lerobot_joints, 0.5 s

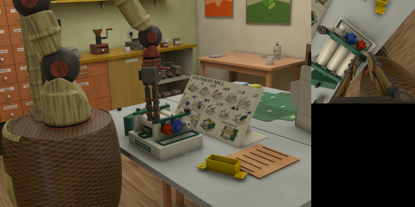R joints 18 -16 37 128 0 30 -152, 326 -93 872, 0 0 -100, -71 -71 0, 29. Torso joints 144. Base. Camera -219 -1152 1254, 44 85 -28, 88 -47 -6
{"j1.pos": 17.5, "j2.pos": -15.7, "j3.pos": 36.8, "j4.pos": 128.0, "j5.pos": -0.2, "j6.pos": 30.4, "j7.pos": -152.3, "grip.pos": 22, "t1.pos": 143.9, "forward.pos": 0.0, "left.pos": 0.0, "turn_left.pos": 0.0}

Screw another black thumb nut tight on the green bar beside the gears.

{"j1.pos": 17.6, "j2.pos": -15.6, "j3.pos": 36.8, "j4.pos": 128.0, "j5.pos": -0.1, "j6.pos": 30.4, "j7.pos": -163.2, "grip.pos": 8, "t1.pos": 143.9, "forward.pos": 0.1, "left.pos": 0.0, "turn_left.pos": 0.0}
